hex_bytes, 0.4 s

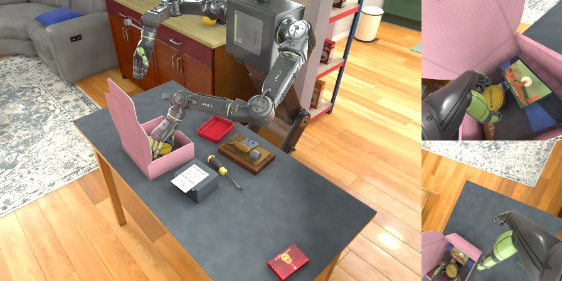R -317 680 1281, 10 60 -80, -58 69 44, 96, tips 16 -12 123, 21 106 124, 4 107 125, -13 107 121, -28 105 102. L -203 852 956, -1 100 -2, 79 2 62, 61, tips 15 -8 124, 21 -84 125, 4 -84 125, -12 -79 122, -28 -104 103. Base. Camera 898, -1 65 76, 100 1 0

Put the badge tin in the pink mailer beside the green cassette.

8008008008008008000008008008008008008008008008008008008008008008007FD804898800800800846800800800800800800800800800800800800800800800800800800
